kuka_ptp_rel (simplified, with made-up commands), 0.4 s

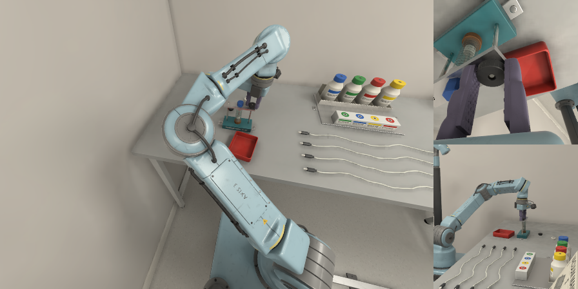R joints -69 58 -104 96 14 123 125, 497 155 123, 0 0 -100, -36 -93 0, 25. Torso joints 370. Camera 13 200 490, 60 12 -79, 20 -98 0

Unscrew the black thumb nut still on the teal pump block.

PTP_REL {A1 -0.41, A2 -9.53, A3 10.89, A4 -1.59, A5 -0.67, A6 -13.44, A7 -25.71}
GRIP(16.2)
